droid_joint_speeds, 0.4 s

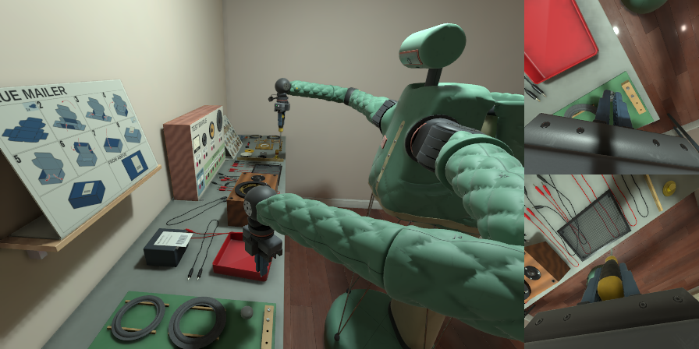R joints 120 84 -109 118 -82 98 -127, 589 -531 1138, 0 1 -100, -33 -94 -1, 29. L joints 101 79 -115 127 -97 77 -84, 567 429 930, 0 0 -100, -74 67 0, 7. Torso joints 692. Base. Camera 495 952 1443, 13 -91 -40, -99 -14 1

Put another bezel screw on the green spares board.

[0.00, 0.00, 0.00, 0.00, 0.00, 0.00, 0.00, 0.83, -0.13, 0.34, 0.02, -0.11, -0.10, -0.06, -0.42, 1.00, 0.000, 0.000, 0.000, 0.000]
